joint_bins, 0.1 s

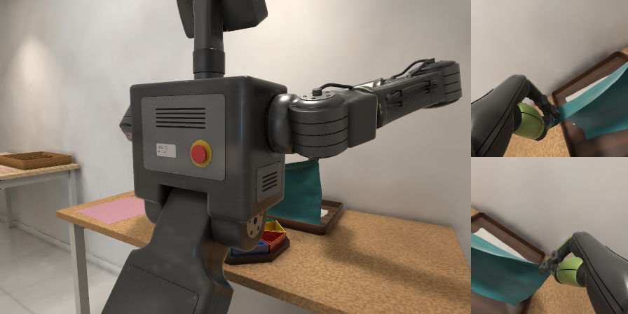R joints 109 36 -104 118 -126 73 -89, 508 -78 241, 19 6 -98, 98 2 19, 0, tips 13 58 120, 23 44 124, 6 65 123, -10 43 56, -22 42 51. L joints 56 35 -45 123 32 -98 57, 504 129 219, 19 -7 -98, -98 1 -19, 0, tips 13 -44 120, 22 -42 123, 7 -53 122, -10 -43 56, -22 -41 51. Torso joints 415. Base. Camera -445 -352 386, 84 52 -14, 53 -85 1

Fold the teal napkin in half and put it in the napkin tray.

126 127 127 122 129 125 124 0 128 128 128 128 128 128 128 128 128 128 128 128 128 128 128 127 127 127 123 126 133 126 0 128 128 128 128 128 128 128 128 128 128 128 128 128 128 128 128 128 128 128
